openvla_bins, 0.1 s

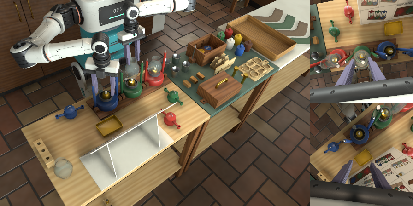R -224 -53 1113, -10 64 76, 99 14 1, 62. L -113 -218 1269, -2 72 70, -77 43 -47, 46. Base. Camera 1059, 10 -64 -76

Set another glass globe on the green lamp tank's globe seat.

128 128 128 128 128 128 123 128 129 129 128 128 128 87 128 128 128
